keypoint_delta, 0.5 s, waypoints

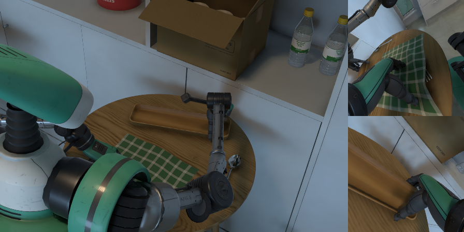R 169 1059 1158, 0 100 1, 22 -1 98, 96, tips 16 -10 124, 21 103 125, 4 101 126, -13 102 122, -28 98 106. L -164 1068 913, 2 100 0, -98 2 22, 96, tips 15 12 123, 21 -106 124, 4 -107 125, -13 -107 122, -28 -104 102. Base. Camera 1862, 2 66 75, 100 -3 0

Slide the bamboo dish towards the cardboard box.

R505501511481501520516500481t499523504i500486503m500496500r500497501l500501500 L501502500498499500498500500t500500500m500500500 B500500500
